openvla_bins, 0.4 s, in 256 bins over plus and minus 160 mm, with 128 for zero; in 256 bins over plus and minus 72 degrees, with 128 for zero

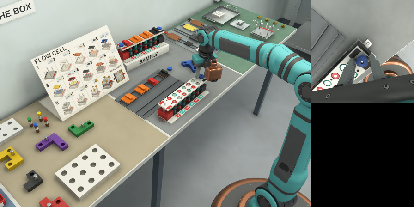R 229 -137 1543, -4 74 68, 96 -16 23, 33. Camera 1030, 3 -73 -68

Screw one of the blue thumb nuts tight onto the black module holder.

128 128 128 127 143 142 28
